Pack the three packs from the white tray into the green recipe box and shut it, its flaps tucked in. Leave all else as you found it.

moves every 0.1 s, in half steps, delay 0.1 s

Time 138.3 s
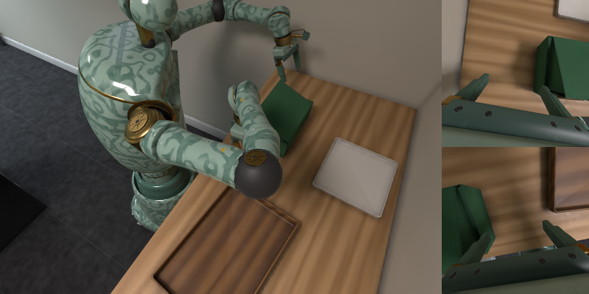C554 R514674372511599494448500415110e510605305 L563670462531591473435500424106e489631521

R558430467482494471500e475446501 L469442486500534500497
R555436470482494471500e475448503 L467452481500534500495
R546448475483494474500 L465464477500536500500
R534462482488496479500 L464472473500536500500
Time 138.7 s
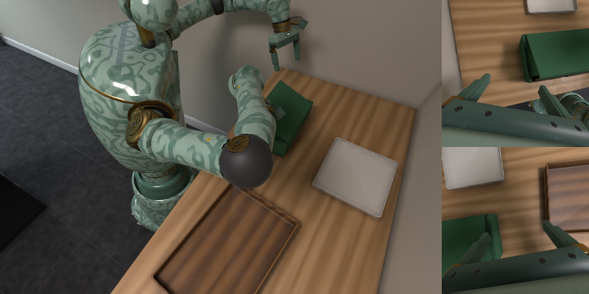C554 R527658365533592482452500412110e503591305 L555657458522591465415500447101e488623522

R518480491493498488500 L460480470500536500500
L459486467501534502495
L458490463501534502500
L458494458500536500500
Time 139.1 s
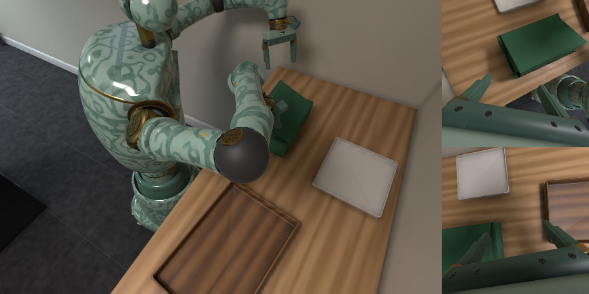C554 R529656364538590479453500412110e502589305 L547654451512591460404500472096e489621521

L458498454500536500500
L458500448498536501496
L460506443498534501500
L460512436501534502500
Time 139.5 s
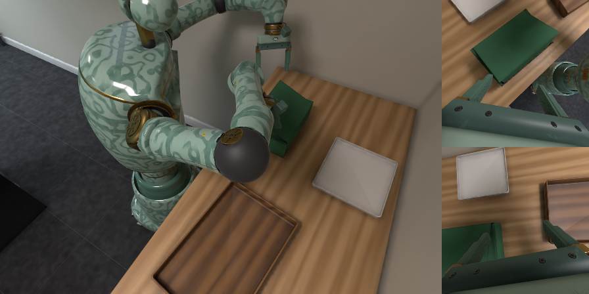C554 R529656364538590479453500412110e502589305 L539654441502591458400500496092e492621518

L460520432500534500500
L461528434500532500500
L466538451500524500500
L472544472500516500497
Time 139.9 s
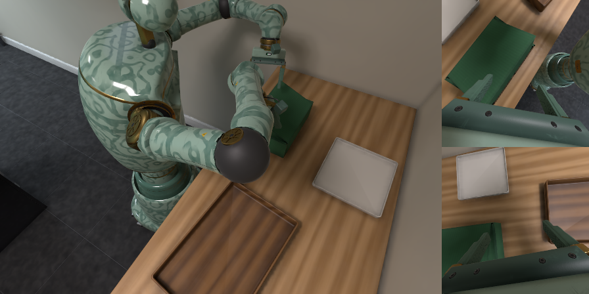C554 R529656364538590479453500412110e502589305 L530660427491591460402500520092e498623510

L480540493
L484534504
L490526506
L493520505
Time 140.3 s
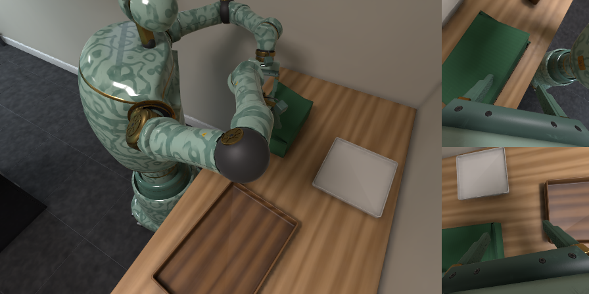C554 R529656364538590479453500412110e502589305 L526668425490591460403500525090e498628510

L496514501
L496510501
hold
L498502501
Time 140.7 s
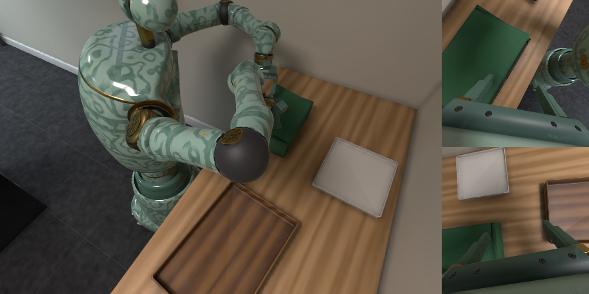C554 R529656364538590479453500412110e502589305 L526671426490591460403500525089e497630511

hold
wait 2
L496510501
L494520502
L494522502
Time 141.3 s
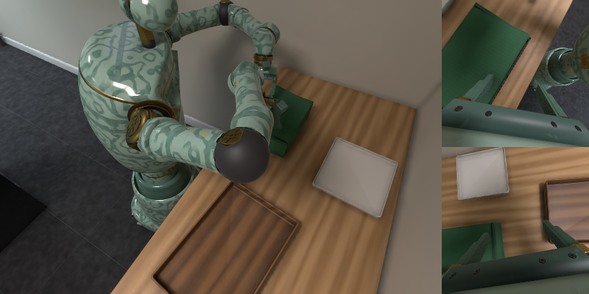C554 R529656364538590479453500412110e502589305 L525673426490591460403500525090e497630511

L496520501
L498512501
L498504501
hold
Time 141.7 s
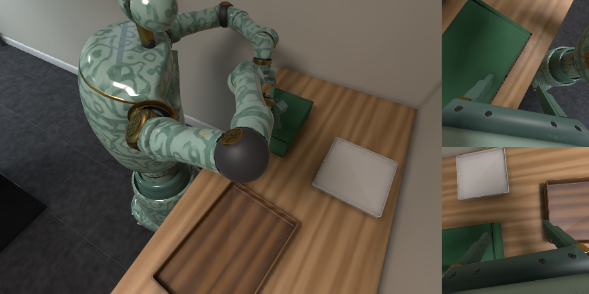C554 R529656364538590479453500412110e502589305 L525676426490591460403500525090e496633512

hold
L498508501
L498516501
L498518501
L500514500
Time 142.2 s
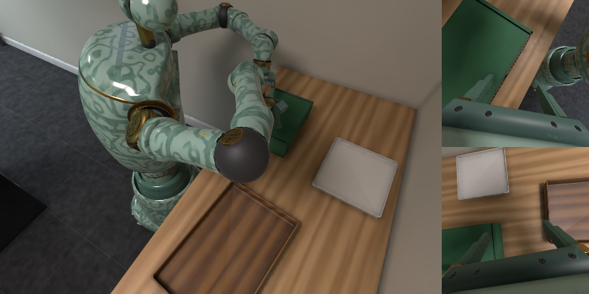C554 R529656364538590479453500412110e502589305 L525679426490591460403500525089e496634512

L500508500
hold
hold
L501486504
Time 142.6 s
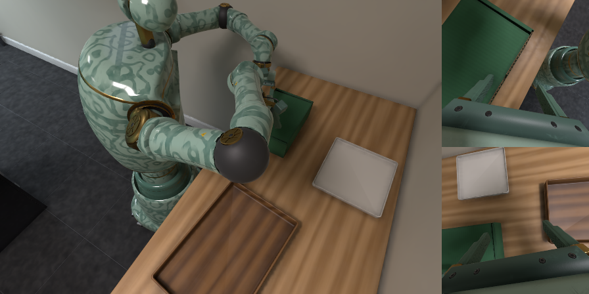C554 R529656364539590479453500412110e502589305 L525679426490591460403501525089e496634512

L507464508499496503505
L518446514499492503500
L526440522501488502508
L535438529500484500500
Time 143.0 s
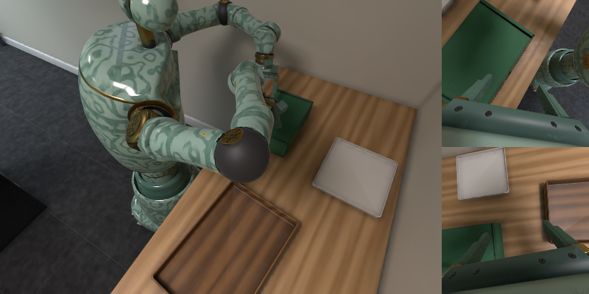C554 R529656364539590479453500412110e502589305 L528671429491591459402499521097e496631513

L542440535500480500505
L546442540500478500500
L550442540497478499505
L553444542497476499500
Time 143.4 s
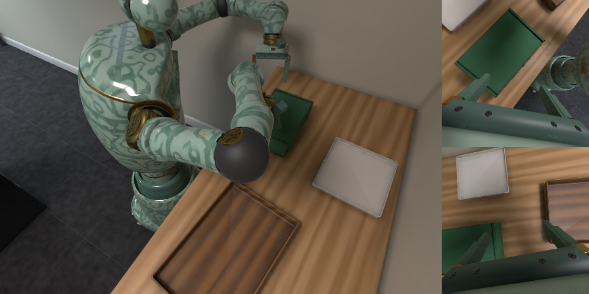C554 R529656364539590479453500412110e502589305 L538658437497591458400500505108e495623515

L554450543500476500500
L544458536500480500500
L532470526500486500500
L517484515
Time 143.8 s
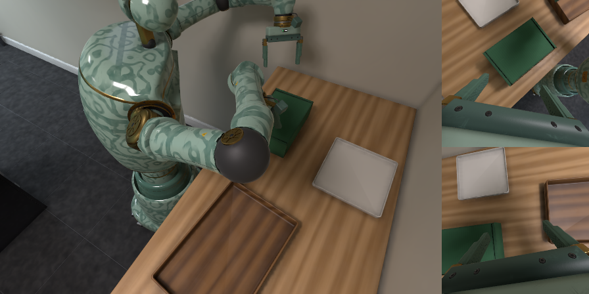C554 R529656364539590479453500412110e502589305 L549647446504590457401499488107e494617515

hold
hold
hold
L497500499500498500500
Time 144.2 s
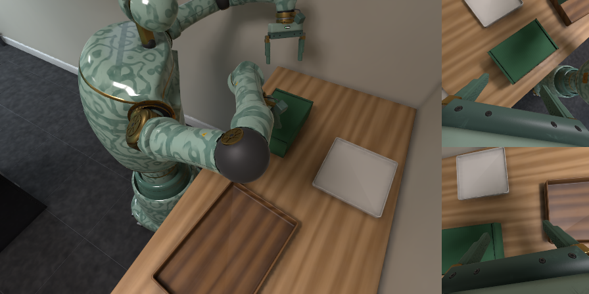C554 R529656364538590479453500412110e502589305 L550646447505590457401499488107e494616515

hold
hold
L500498500
hold
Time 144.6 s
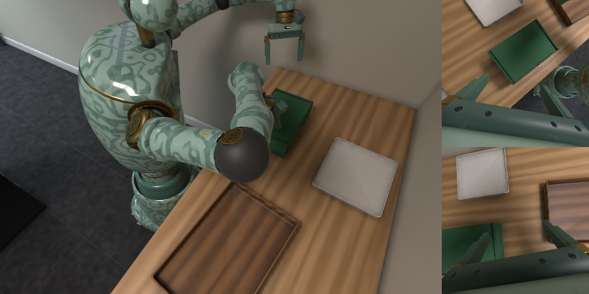C554 R529656364538590479453500412110e502589305 L550646447505590457401499487107e494616515

hold
hold
hold
hold
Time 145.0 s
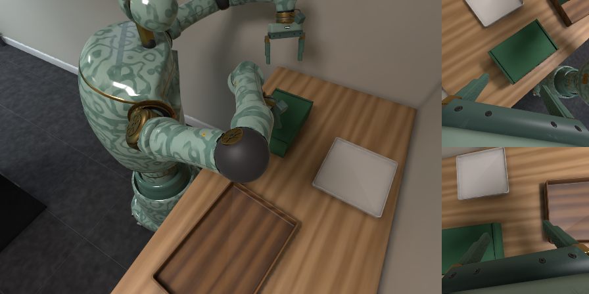C554 R529656364538590479453500412110e502589305 L550646447505590457401499487107e494616515

hold
hold
hold
hold
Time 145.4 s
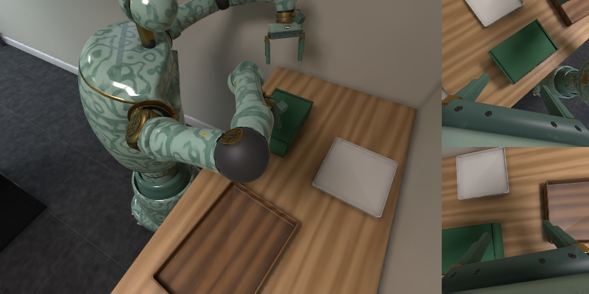C554 R529656364538590479453500412110e502589305 L550646447505590457401499487107e494616515

done
